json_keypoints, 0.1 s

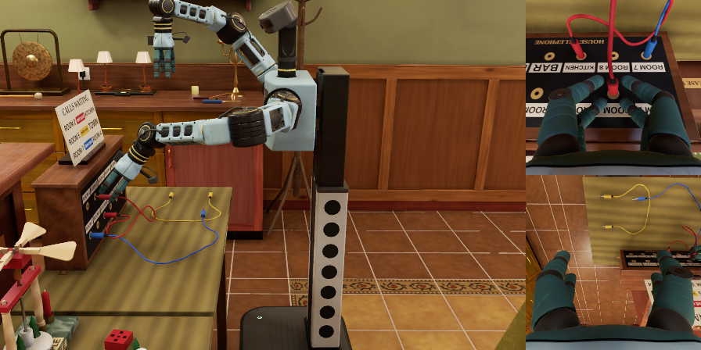R 471 -54 479, 0 0 -100, 0 100 0, 112, tips 19 -66 131, 19 66 131, -19 66 131, -19 -66 131. L 586 351 186, 63 -2 -78, 4 100 0, 22, tips 19 18 131, 19 -21 131, -19 -17 131, -19 17 131. Base. Camera 165 1859 749, -2 -95 -32, -100 2 1
{"right": {"points": [471.0, -53.3, 598.7, 470.9, -119.4, 478.9, 470.8, 12.3, 478.6], "thumb": [18.6, -65.8, 131.2], "index": [18.6, 65.7, 131.2], "middle": [-18.6, 65.7, 131.2], "ring": [-18.6, -65.7, 131.2]}, "left": {"points": [511.0, 353.7, 279.3, 587.2, 372.0, 186.0, 585.6, 329.5, 186.0], "thumb": [18.7, 18.1, 130.5], "index": [18.6, -20.5, 131.0], "middle": [-18.6, -16.9, 131.1], "ring": [-18.6, 16.9, 131.0]}, "base": [0.0, 0.0, 0.000]}

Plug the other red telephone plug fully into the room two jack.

{"right": {"points": [471.4, -53.4, 598.5, 471.2, -119.5, 478.7, 471.1, 12.2, 478.3]}, "left": {"points": [508.0, 351.1, 279.1, 583.5, 369.8, 185.5, 583.0, 329.7, 185.7], "thumb": [18.7, 18.3, 130.5], "index": [18.6, -17.7, 131.0], "middle": [-18.6, -17.2, 130.7], "ring": [-18.6, 17.9, 130.8]}}
